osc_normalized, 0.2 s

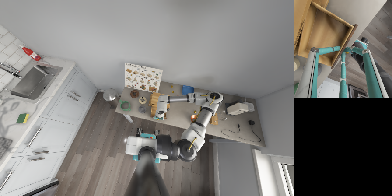R 286 -88 51, -4 -1 -100, -100 5 4, 5, tips 0 -16 198, 4 3 196, -4 3 197. Base. Camera 41 0 1081, 40 5 -91, 11 -99 0

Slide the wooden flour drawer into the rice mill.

[0.034, 0.000, -0.002, -0.009, -0.013, -0.026, 0.49, 0.000, 0.000, 0.000, 0.000, 0.000, 0.000, 0.000, 0.000, 0.000, 0.000, 0.000, 0.000]
